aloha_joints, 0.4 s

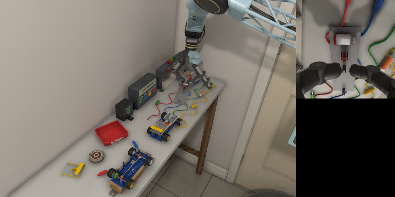R joints -23 68 -53 95 68 66 100, 728 -95 47, -8 19 -98, -93 -36 0, 12, tips 0 -19 158, 30 122 159, 0 16 160, -30 125 157. Torso joints 549. Camera 140 865 730, 54 -61 -58, -74 -67 1
[-0.396, 1.179, -0.923, 1.661, 1.194, 1.149, 1.754, 0.08, 0.000, -0.019, 0.158, 0.030, 0.122, 0.159, 0.000, 0.016, 0.160, -0.030, 0.125, 0.157, 0.549]

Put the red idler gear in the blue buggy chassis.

[-0.386, 1.201, -0.902, 1.652, 1.207, 1.129, 1.742, 0.03, 0.000, -0.018, 0.158, 0.030, 0.125, 0.156, 0.000, 0.015, 0.160, -0.030, 0.124, 0.157, 0.549]
